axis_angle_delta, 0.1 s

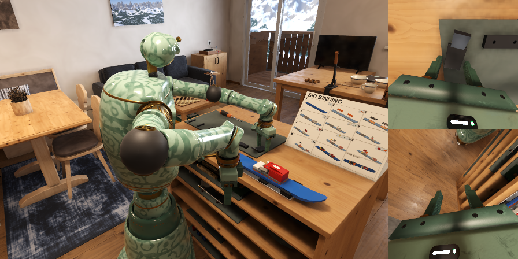R 282 -371 129, 0 0 -100, 17 98 0, 54. L 592 47 26, -1 0 -100, -29 96 0, 51. Base. Camera 112 -943 653, 12 89 -44, 99 -15 -4

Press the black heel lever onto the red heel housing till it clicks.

right position: 0.0 0.0 0.0
left position: -0.1 0.0 -0.5; rotation: -0.30 -0.93 -0.22 0.1
base: 0.0 0.0 0.0
